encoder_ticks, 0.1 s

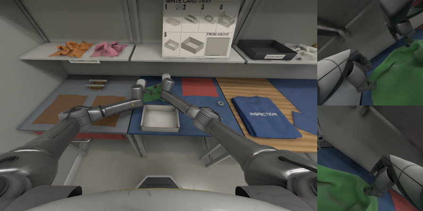R joints 51 9 -47 48 -18 -40 73, 881 -46 46, 46 0 -89, 89 1 46, 22, tips 14 24 134, 16 78 135, 7 47 80, -11 43 71. L joints 49 31 -68 77 -8 -51 88, 809 119 40, 44 0 -90, -90 0 -44, 38, tips 14 -24 134, 24 -78 135, 6 -78 135, -11 -78 132. Torso joints 716. Base. Head 0 50. Camera 135 1 630, 64 0 -77, 0 -100 0
2630,2149,1515,2594,1848,1596,2875,22,14,24,134,16,78,135,7,47,80,-11,43,71,2608,2405,1271,2922,1962,1465,3051,38,14,-24,134,24,-78,135,6,-78,135,-11,-78,132,716,0,0,2048,2049,2617

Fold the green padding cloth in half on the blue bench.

2617,2191,1516,2723,1925,1506,2806,22,14,24,134,16,77,135,7,47,80,-11,43,71,2625,2431,1271,2974,2017,1431,3023,38,15,-23,134,24,-78,135,6,-78,135,-11,-78,132,716,0,0,2048,2050,2617
